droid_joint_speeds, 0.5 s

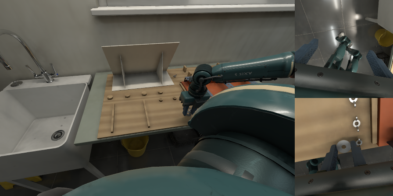R joints 50 109 -72 131 -94 67 53, 246 -432 54, 0 0 -100, -48 -88 0, 30. L joints 170 85 -134 125 -64 115 -98, 279 366 289, 1 0 -100, 62 -78 1, 110. Torso joints 418. Base. Head -39 43. Camera 94 -52 481, 57 -46 -68, -63 -78 0

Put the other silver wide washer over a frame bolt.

[0.22, 0.54, -0.06, -0.24, 0.42, 0.13, -0.83, 0.99, 0.00, 0.00, 0.00, 0.00, 0.00, 0.00, 0.00, 0.00, 0.001, 0.000, 0.000, 0.000, 0.00, 0.00]
